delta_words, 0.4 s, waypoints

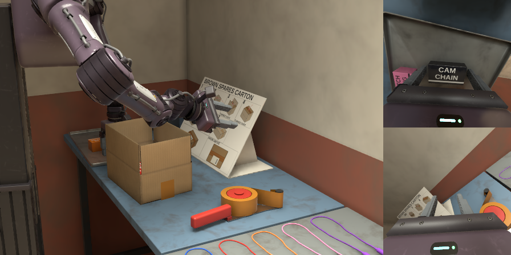R 106 412 1432, 78 33 54, 24 63 -73, 50. L -290 670 1879, 1 100 0, -86 1 -51, 103. Base. Camera 1511, 0 30 96, 100 1 0

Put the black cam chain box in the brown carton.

R near 1 ccw 1 L right 0 close 22 B500500500
